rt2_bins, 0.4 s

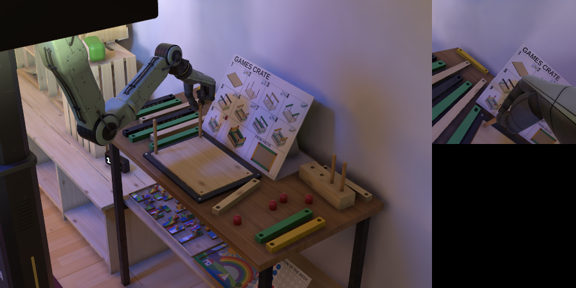R 629 125 143, 1 -3 -100, 100 -1 1, 0, tips 22 46 147, 23 63 150, 8 53 84, -13 50 74. Base. Camera -606 -1615 1289, 51 68 -52, 80 -60 0

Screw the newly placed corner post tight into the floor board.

0 128 128 128 128 128 128 241 125 117 130 128 139 130 128 128 128 128 128 128 128 128 128
